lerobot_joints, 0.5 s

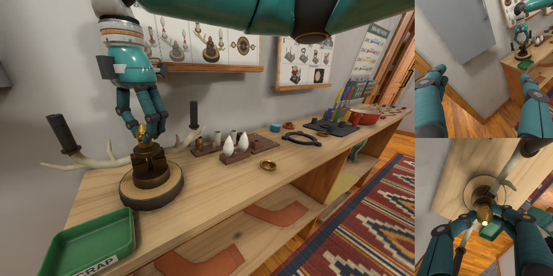R joints 86 37 -63 88 -96 97 33, 482 -59 963, 0 0 -100, -83 -56 0, 22, tips 0 -20 146, 12 19 146, -12 20 146. L joints -4 31 99 133 -58 104 -131, 169 443 1155, 88 -43 -20, -47 -78 -41, 126, tips 0 75 145, 12 -74 147, -12 -74 147. Torso joints 483. Base. Head -29 25. Camera 189 -45 1071, 79 -45 -42, -49 -87 0
{"right_j1.pos": 85.8, "right_j2.pos": 37.2, "right_j3.pos": -62.5, "right_j4.pos": 88.3, "right_j5.pos": -95.8, "right_j6.pos": 96.6, "right_j7.pos": 33.4, "right_grip.pos": 17, "right_thumb_x.pos": 0.0, "right_thumb_y.pos": -19.8, "right_thumb_z.pos": 145.5, "right_index_x.pos": 11.5, "right_index_y.pos": 18.6, "right_index_z.pos": 146.0, "right_middle_x.pos": -11.5, "right_middle_y.pos": 19.6, "right_middle_z.pos": 146.4, "left_j1.pos": -3.7, "left_j2.pos": 31.3, "left_j3.pos": 98.6, "left_j4.pos": 132.6, "left_j5.pos": -58.3, "left_j6.pos": 103.8, "left_j7.pos": -131.2, "left_grip.pos": 100, "left_thumb_x.pos": 0.0, "left_thumb_y.pos": 75.1, "left_thumb_z.pos": 145.5, "left_index_x.pos": 11.5, "left_index_y.pos": -74.1, "left_index_z.pos": 146.5, "left_middle_x.pos": -11.5, "left_middle_y.pos": -74.1, "left_middle_z.pos": 146.5, "t1.pos": 482.5, "forward.pos": 0.0, "left.pos": 0.0, "turn_left.pos": 0.0, "pan.pos": -29.4, "tilt.pos": 24.7}

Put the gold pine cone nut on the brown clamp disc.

{"right_j1.pos": 84.8, "right_j2.pos": 36.7, "right_j3.pos": -60.9, "right_j4.pos": 88.1, "right_j5.pos": -96.8, "right_j6.pos": 98.1, "right_j7.pos": 87.8, "right_grip.pos": 6, "right_thumb_x.pos": 0.0, "right_thumb_y.pos": -6.9, "right_thumb_z.pos": 140.6, "right_index_x.pos": 11.5, "right_index_y.pos": 9.5, "right_index_z.pos": 143.0, "right_middle_x.pos": -11.5, "right_middle_y.pos": 8.6, "right_middle_z.pos": 143.4, "left_j1.pos": -3.7, "left_j2.pos": 31.3, "left_j3.pos": 98.6, "left_j4.pos": 132.6, "left_j5.pos": -58.3, "left_j6.pos": 103.8, "left_j7.pos": -131.2, "left_grip.pos": 100, "left_thumb_x.pos": 0.0, "left_thumb_y.pos": 75.1, "left_thumb_z.pos": 145.5, "left_index_x.pos": 11.5, "left_index_y.pos": -74.1, "left_index_z.pos": 146.5, "left_middle_x.pos": -11.5, "left_middle_y.pos": -74.1, "left_middle_z.pos": 146.5, "t1.pos": 482.5, "forward.pos": 0.0, "left.pos": -0.2, "turn_left.pos": 0.0, "pan.pos": -29.4, "tilt.pos": 24.7}
